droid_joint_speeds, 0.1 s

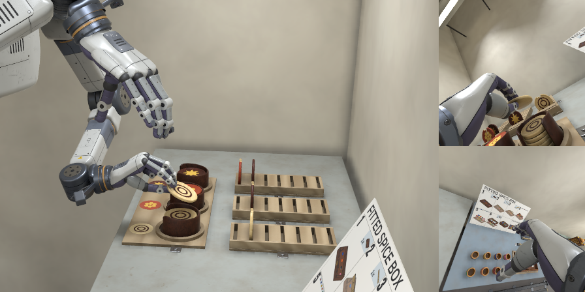R joints 74 46 -53 108 -124 95 -132, 586 -216 1217, 0 0 -100, 100 0 0, 96, tips 15 -12 123, 21 106 124, 4 106 125, -13 107 122, -28 104 102. L joints 6 36 -74 104 -84 -98 108, 410 200 920, 83 36 -44, -40 -17 -90, 2, tips 15 -37 124, 23 -54 126, 7 -55 125, -10 -42 56, -22 -42 51. Torso joints 819. Base. Camera 1105 -1005 1511, -40 85 -33, 90 44 2

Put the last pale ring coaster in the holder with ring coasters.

[0.00, 0.01, 0.00, 0.00, 0.00, -0.01, -0.01, 0.00, 0.000, 0.000, 0.000, 0.000, 0.000, 0.000, 0.000, 0.000, 0.000, 0.000, 0.000, 0.000, 0.000, 0.000, 0.000, 0.00, -0.13, -0.03, -0.35, -0.15, -0.04, 0.25, 1.00, 0.000, 0.000, 0.000, 0.000, 0.000, 0.000, 0.000, 0.000, 0.000, 0.000, 0.000, 0.000, 0.000, 0.000, 0.000, 0.000, 0.000, 0.000, 0.00]
